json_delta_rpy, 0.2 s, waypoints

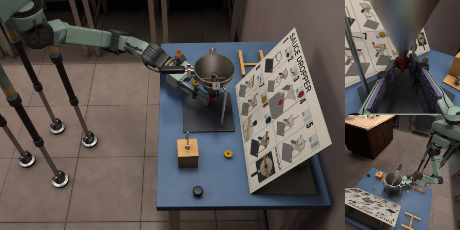R 901 48 963, 97 -23 -12, -23 -97 1, 27. Base. Camera 1182 -679 1859, -30 53 -79, 88 47 -3

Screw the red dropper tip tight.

{"arm": {"position": {"x": 0.3, "y": -2.0, "z": -1.0}, "rotation": {"roll": 0.0, "pitch": 0.0, "yaw": 5.5}, "grip": 0.17}}
